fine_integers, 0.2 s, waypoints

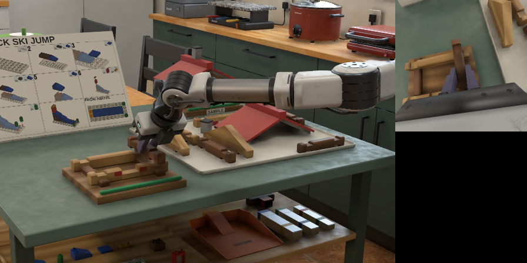R 740 500 70, 63 -19 -75, -28 -96 0, 21. Base. Camera -326 1529 545, 63 -72 -28, -75 -67 2
74045,50023,6974,28192,-4033,10569,2072,0,0,0

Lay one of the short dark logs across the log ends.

74045,50022,6374,28200,-4030,10574,17,-4,5,1
